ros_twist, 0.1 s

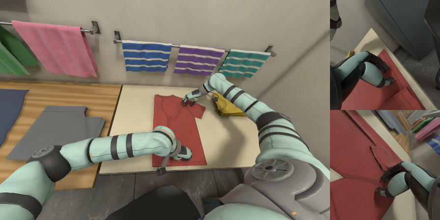R 518 -410 766, -1 0 -100, 45 89 0, 22, tips 13 22 104, 18 56 105, 4 57 106. L 261 -203 766, 0 0 -100, 35 94 0, 22, tips 13 -22 104, 18 -57 105, 3 -56 105. Base. Head -26 39. Camera 193 -40 1265, 53 -34 -78, -42 -90 10

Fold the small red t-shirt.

right_twist: {linear: {x: -0.022, y: -0.061, z: 0.051}, angular: {x: -0.01, y: -0.04, z: -0.16}}
right_gripper: {position: 0.022}
right_thumb: {thumb_x: 0.000, thumb_y: 0.000, thumb_z: 0.000}
right_index: {index_x: 0.000, index_y: 0.000, index_z: 0.000}
right_middle: {middle_x: 0.000, middle_y: 0.000, middle_z: 0.000}
left_twist: {linear: {x: -0.002, y: -0.046, z: 0.052}, angular: {x: -0.11, y: 0.07, z: 0.09}}
left_gripper: {position: 0.022}
left_thumb: {thumb_x: 0.000, thumb_y: 0.000, thumb_z: 0.000}
left_index: {index_x: 0.000, index_y: 0.000, index_z: 0.000}
left_middle: {middle_x: 0.000, middle_y: 0.000, middle_z: 0.000}
cmd_vel: {linear: {x: 0.000, y: 0.000}, angular: {z: 0.00}}
head: {pan: 0.00, tilt: 0.00}
